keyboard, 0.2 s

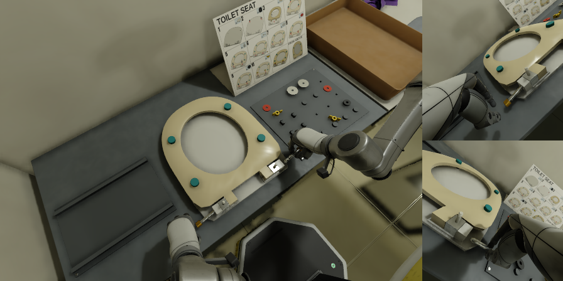R 262 686 298, 1 100 2, -56 -1 83, 0, tips 17 40 134, 19 60 136, 7 49 68, -11 47 61. L -85 656 42, 0 100 0, 44 0 -90, 5, tips 16 -35 135, 17 -65 135, 7 -47 80, -11 -43 71. Base. Camera 711, -4 89 46, 100 4 0

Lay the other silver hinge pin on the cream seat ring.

R> a1 s1 e1
